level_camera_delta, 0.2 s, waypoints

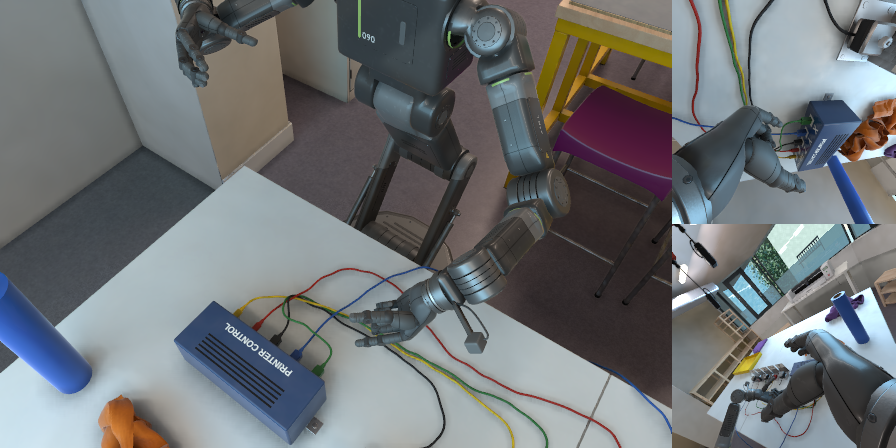R -201 526 790, 78 18 -60, -60 -9 -80, 96, tips 15 -12 123, 21 106 124, 4 106 125, -13 107 122, -28 104 102. L 18 824 418, -99 10 -11, -9 -99 -6, 64, tips 15 7 124, 15 -100 125, 7 -44 74, -10 -40 66, -21 -40 59. Base. Camera 953, -2 78 62, 100 3 0

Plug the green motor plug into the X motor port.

R500500500500500500500 L510465513500501500508t500506499i500494498m500500500r500500499l500500500 B500500500
